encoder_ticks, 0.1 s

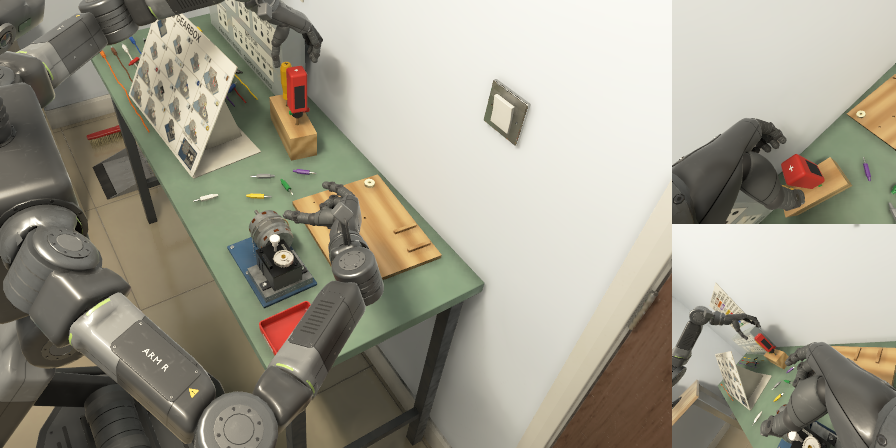R joints 54 65 -56 102 146 -42 6, 449 -154 242, -33 91 -26, 94 34 0, 60, tips 15 -4 125, 15 98 125, 6 44 74, -10 40 66, -22 39 59. L joints 92 42 -71 77 71 -74 23, 631 252 263, 0 0 -100, -98 18 0, 72, tips 15 -3 125, 21 -91 125, 4 -90 125, -12 -91 122, -27 -93 108. Torso joints 286. Base. Camera 84 -839 992, 36 59 -72, 86 -50 3
2662,2793,1408,3212,3704,1574,2120,60,15,-4,125,15,98,125,6,44,74,-10,40,66,-22,39,59,3096,2528,1235,2920,2853,1211,2311,72,15,-3,125,21,-91,125,4,-90,125,-12,-91,122,-27,-93,108,286,0,0,2048

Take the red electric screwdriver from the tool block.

2662,2793,1407,3212,3704,1575,2120,60,15,-4,125,15,99,126,6,44,74,-10,40,66,-21,39,59,3091,2529,1235,2921,2851,1216,2312,72,15,-3,125,21,-91,125,4,-91,125,-12,-91,122,-28,-94,107,286,0,0,2048
